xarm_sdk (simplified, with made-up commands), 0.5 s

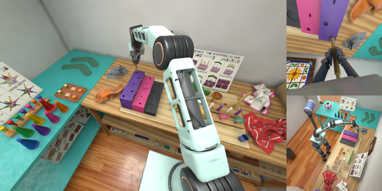R 669 432 239, 35 20 -91, -50 87 0, 15. Base. Camera -8 158 751, 59 19 -79, 30 -95 0
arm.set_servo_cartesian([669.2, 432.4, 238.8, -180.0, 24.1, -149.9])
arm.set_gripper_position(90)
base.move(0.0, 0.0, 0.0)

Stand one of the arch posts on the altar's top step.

arm.set_servo_cartesian([671.2, 431.5, 234.8, -180.0, 24.2, -149.9])
arm.set_gripper_position(0)
base.move(0.0, -0.1, 0.0)
